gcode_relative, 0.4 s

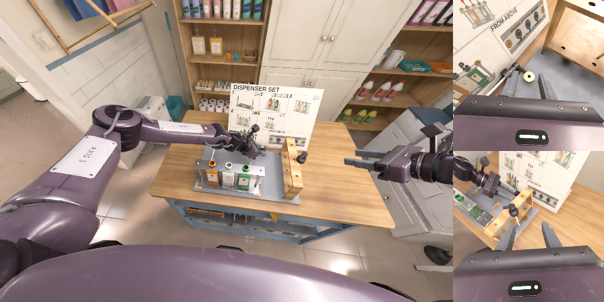R 448 -348 1133, 59 49 -65, 64 -77 0, 50. L 601 -100 937, 38 -67 -64, -87 -50 0, 38. Base. Camera 130 7 1511, 61 8 -79, 13 -99 0

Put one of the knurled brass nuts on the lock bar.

T2 G91 G1 X2.7 Y-7.0 Z-16.8
